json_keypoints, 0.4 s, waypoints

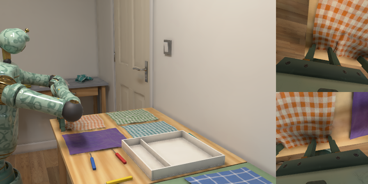R 383 -92 13, 0 1 -100, 1 -100 -1, 40. L 392 77 13, -1 0 -100, 1 -100 0, 40. Base. Camera 199 -1601 521, 37 90 -21, 92 -38 -1
{"right": {"points": [383.2, -93.3, 133.4, 382.9, -62.1, 13.7, 383.4, -122.4, 13.2]}, "left": {"points": [392.7, 77.3, 133.3, 392.0, 47.1, 13.3, 391.5, 107.2, 13.2]}, "base": [0.0, 0.0, 0.000]}

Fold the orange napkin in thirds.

{"right": {"points": [383.6, -97.5, 130.9, 383.2, -59.2, 11.2, 383.9, -134.3, 10.7]}, "left": {"points": [393.6, 80.9, 130.8, 392.4, 43.5, 10.8, 391.9, 118.2, 10.8]}, "base": [0.0, -0.1, 0.000]}
